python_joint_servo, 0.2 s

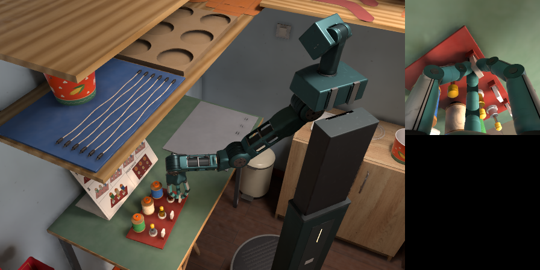R joints -77 43 53 -31 -99 -94, 228 485 935, -17 -3 -98, -95 26 16, 4, tips 0 -8 150, 13 8 152, -6 4 150. Torso joints 769. Base. Camera -770 818 2223, 68 -31 -66, -40 -92 1
arm.servo_j([-1.340, 0.758, 0.921, -0.547, -1.736, -1.645])
arm.gripper.move(0.004)
arm.move_thumb(0.000, -0.008, 0.150)
arm.move_index(0.013, 0.008, 0.152)
arm.move_middle(-0.006, 0.004, 0.150)
torso.move(0.769)
base.move(0.000, 0.000, 0.000)

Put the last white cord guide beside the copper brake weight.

arm.servo_j([-1.383, 0.823, 0.760, -0.623, -1.714, -1.584])
arm.gripper.move(0.000)
arm.move_thumb(0.000, -0.001, 0.147)
arm.move_index(-0.001, 0.000, 0.144)
arm.move_middle(0.003, -0.002, 0.144)
